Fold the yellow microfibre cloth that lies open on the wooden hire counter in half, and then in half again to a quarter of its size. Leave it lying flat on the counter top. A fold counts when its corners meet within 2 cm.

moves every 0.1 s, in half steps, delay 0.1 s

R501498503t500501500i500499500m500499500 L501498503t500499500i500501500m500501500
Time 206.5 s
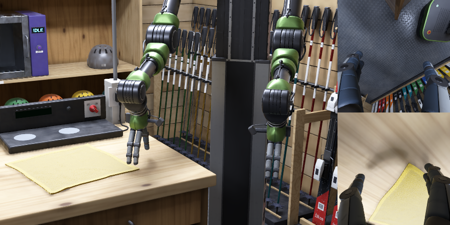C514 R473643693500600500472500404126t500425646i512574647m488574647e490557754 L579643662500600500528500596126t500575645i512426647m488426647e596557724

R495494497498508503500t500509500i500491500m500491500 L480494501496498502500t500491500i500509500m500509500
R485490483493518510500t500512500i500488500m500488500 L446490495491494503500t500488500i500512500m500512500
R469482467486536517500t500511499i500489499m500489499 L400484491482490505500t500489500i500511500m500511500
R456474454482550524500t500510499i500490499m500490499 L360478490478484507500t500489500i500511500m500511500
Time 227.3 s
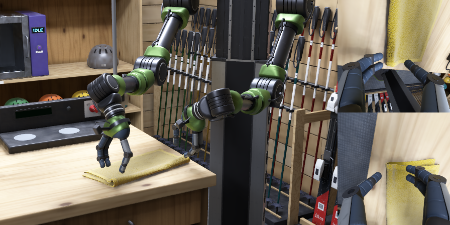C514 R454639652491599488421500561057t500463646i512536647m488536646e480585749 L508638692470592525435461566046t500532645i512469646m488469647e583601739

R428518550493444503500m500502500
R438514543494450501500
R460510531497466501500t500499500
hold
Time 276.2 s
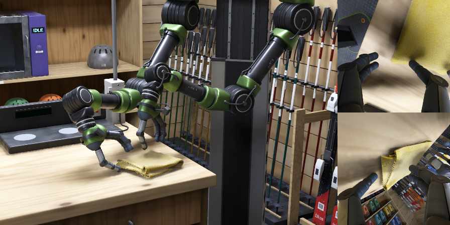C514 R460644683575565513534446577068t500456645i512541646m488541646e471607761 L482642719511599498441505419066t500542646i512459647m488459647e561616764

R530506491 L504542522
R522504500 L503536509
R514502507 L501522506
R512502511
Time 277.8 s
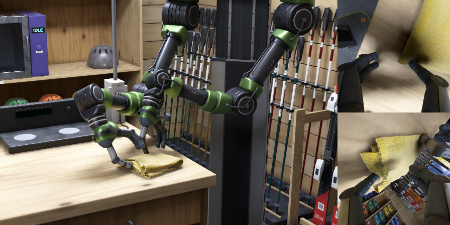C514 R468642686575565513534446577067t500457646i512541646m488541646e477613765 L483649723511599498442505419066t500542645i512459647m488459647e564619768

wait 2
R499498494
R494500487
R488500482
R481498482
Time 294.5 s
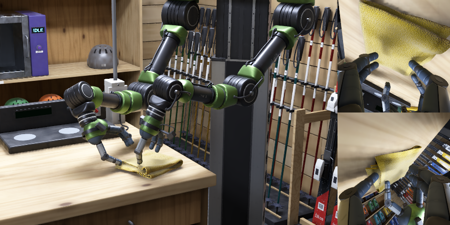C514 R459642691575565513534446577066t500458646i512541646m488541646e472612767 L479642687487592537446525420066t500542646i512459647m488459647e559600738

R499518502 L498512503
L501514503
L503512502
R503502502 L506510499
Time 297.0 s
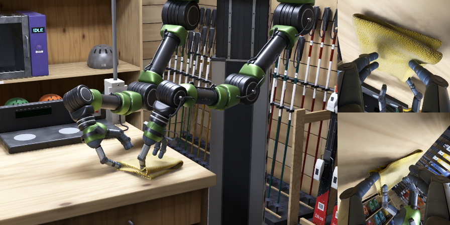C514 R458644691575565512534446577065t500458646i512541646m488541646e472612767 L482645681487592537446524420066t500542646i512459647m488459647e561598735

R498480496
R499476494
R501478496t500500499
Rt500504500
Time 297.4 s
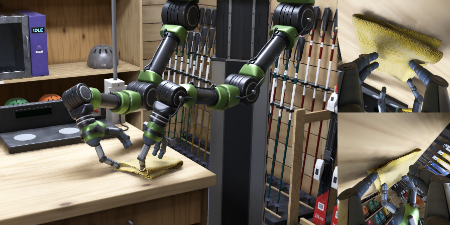C514 R458642690575565513534446577070t500453646i512541646m488541646e472611766 L482645681487592537446524420066t500542645i512459647m488459647e561598735

hold
Rt500503500 Lt500502500
R502498501t500502500
hold
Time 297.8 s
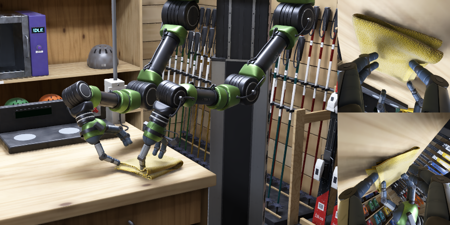C514 R458641690575565513534446577066t500457645i512541646m488541646e471611766 L482645681487592537446524420066t500542645i512459647m488459647e561598735

L503494502
L503486502
L506474513498500499500
L508466527496502499500
L513466557492504497500
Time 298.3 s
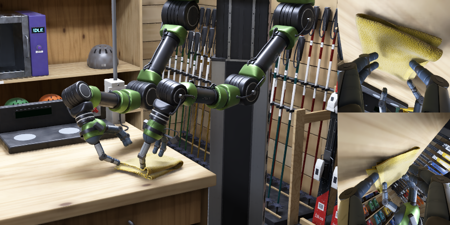C514 R458641690575565513534446577066t500458646i512541646m488541646e471611766 L482643681487592536446524419067t500543645i512459647m488459647e561599735

L517472586489504498500t500499500
L516482612486504496500
L514494630484506494500t500498500
L505504633484506494500t500499500
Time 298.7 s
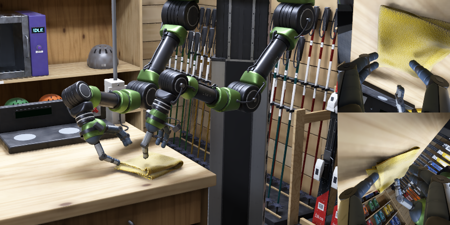C514 R458641690575565513534446577066t500458646i512541646m488541646e471611766 L484639694489595530445520419067t500543645i512459647m488459647e563607743

L494512628487506494500
L485518608489504495500
L482524584493504496500
L485522555495502497500
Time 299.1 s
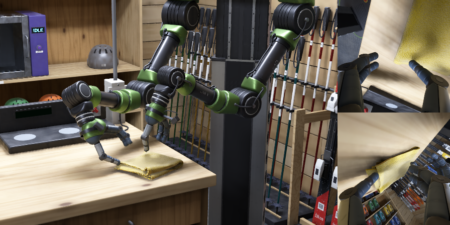C514 R458641690575565513534446577066t500458646i512541646m488541646e471611765 L484641714493597523443515419066t500542645i512459647m488459647e566616756

L490514529
hold
hold
hold
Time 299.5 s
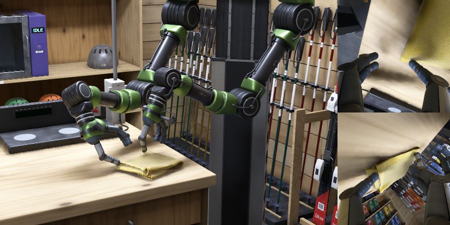C514 R458641690575565513534446577066t500458646i512541646m488541646e471611765 L482643719494597522442514420066t500542645i512459647m488459647e566618760

L502500501
R505504496 L498508496
R507510490 L493520493
R508514488 L494528491
R507516493 L494530494
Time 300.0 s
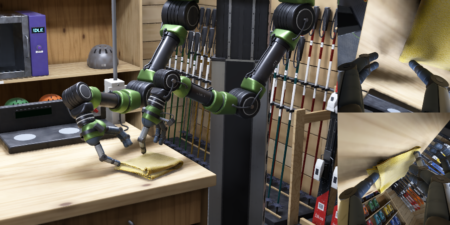C514 R458642689575565513534446577066t500458646i512541646m488541646e471610765 L481645718494597522442514420066t500542645i512459647m488459647e566617760

R506516499 L499520497
R503514502
R501510506 L503506502
R500506507
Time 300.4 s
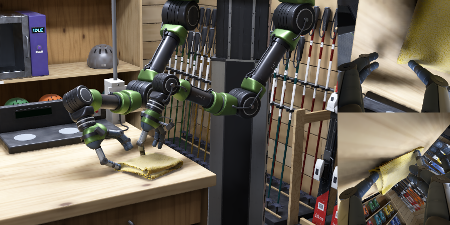C514 R458644688575565513534446577066t500458646i512541646m488541646e472610765 L480648717494598521442514420065t500541645i512459647m488459647e566617760

R499502512
R498500513t500499500
R498500518t500498500 Lt500502501
R498500518 Lt500503501
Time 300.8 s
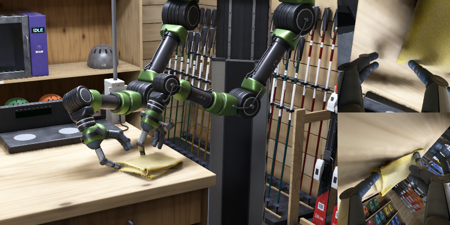C514 R458645689575565513534446577065t500459645i512541646m488541646e472611766 L480648717493598521442513419064t500541645i512459647m488459647e566617760

R498500518
R498500518t500498500
R497500515 Lt500504500
R498500513
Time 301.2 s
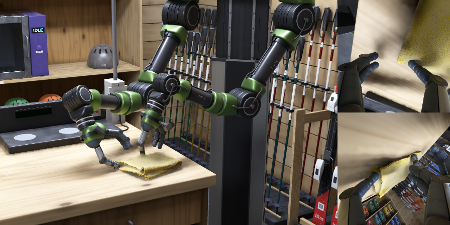C514 R457645692575565512534446577065t500458645i512541646m488541646e472612767 L480648717493598521442513419065t500541646i512459647m488459647e566617760

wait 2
R502500504 Lt500504501
hold
Lt500505501
Lt500505500
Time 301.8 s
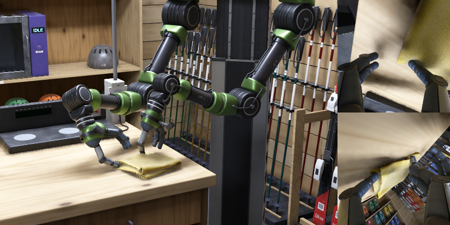C514 R457645693575565512534446577066t500458645i512541646m488541646e472613768 L480648717493598521442513419065t500541646i512459647m488459647e566617760

L503500502
L503488502t500505500
L507472497
L515456488503500499500
Rt500498501 L524448463506496502500t500501500
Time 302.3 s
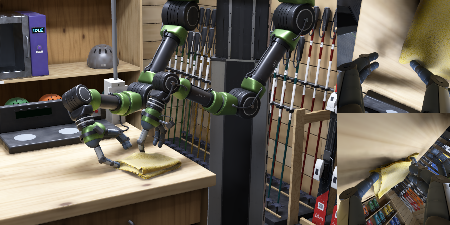C514 R457645693575565513534446577065t500458645i512541646m488541646e472613768 L481646717494597521442514420069t500545646i512459647m488459647e566617760

L532448430508492503500t500497500
L534458395512486503500
Rt500498500 L531468367517482504500t500497500
L524478350521478504500
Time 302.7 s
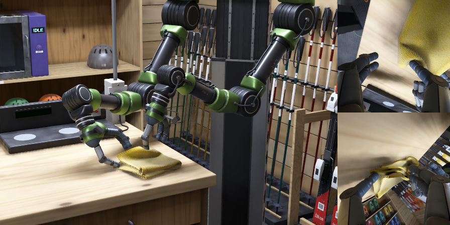C514 R457645693575565512534446577066t500458646i512541646m488541646e472613768 L485638706492596526446517418067t500543646i512459647m488459647e565614754

L516486342521476504500
L512494352519478503500
L509502371517480504500
Rt500497500 L508512405
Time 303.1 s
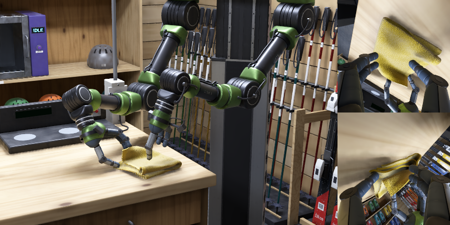C514 R457645693575565513534446577065t500459646i512541646m488541646e472613768 L486636681487592536456527414066t500543646i512459647m488459647e562602738

L506520437505492503500
L505520467
hold
Rt500497500 L503506495
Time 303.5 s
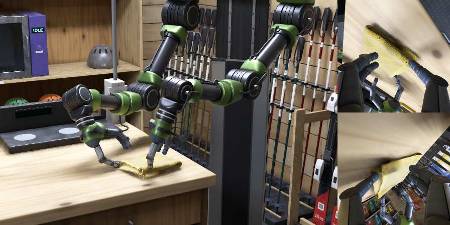C514 R457645693575565513534446577066t500458646i512541646m488541646e472613768 L487639671484591539459530414066t500542646i512459647m488459647e561592729

hold
hold
hold
L502510501
L503522499
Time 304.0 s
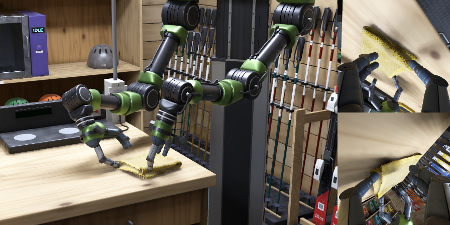C514 R457645693575565513534446577066t500458646i512541646m488541646e472613768 L487640670483591538460529413066t500542646i512459647m488459647e561592728

L502530501
L501530503
L499526504
L499522504
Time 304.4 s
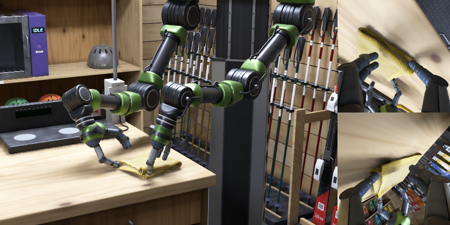C514 R457645693575565513534446577066t500458646i512541646m488541646e472613768 L487644670483591539460529413066t500542646i512459647m488459647e561592728

Rt500497500 L502512501
L506506499
L509502497
L511502495
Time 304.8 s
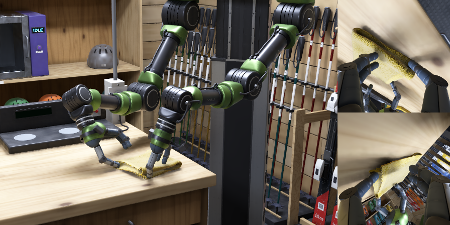C514 R457645693575565513534446577066t500458645i512541646m488541646e472613768 L486646670483591538459529413065t500542646i512459647m488459647e561592728

L513502492
L513502492
L514500490
L513500492t500502500
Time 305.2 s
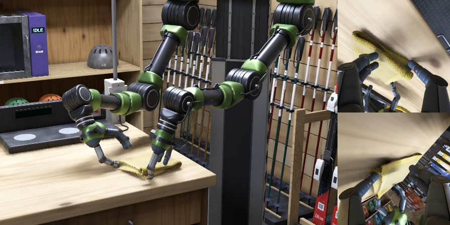C514 R457645693575565513534446577066t500458645i512541646m488541646e472613768 L487647669483591538459529413065t500541646i512459647m488459647e562592728

L512500493
hold
Lt500502500
Lt500503500
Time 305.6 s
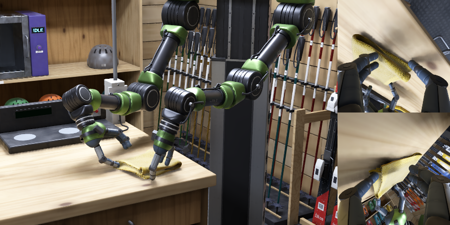C514 R457645693575565513534446577066t500458645i512541646m488541646e472613768 L489647667483591538459529413065t500541646i512459647m488459647e562592727

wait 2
L501490506
L499482509
L490480515
L485484519t500499500
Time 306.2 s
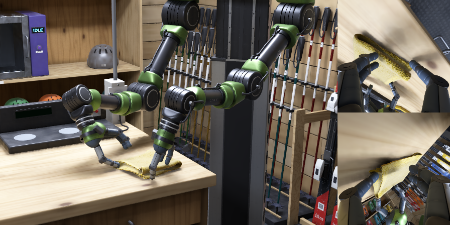C514 R457645693575565513534446577066t500458645i512541646m488541646e472613768 L489645668483591538459529413068t500544646i512459647m488459647e562592727

L483494522
L484502520
L488512514t500499500
L493518510
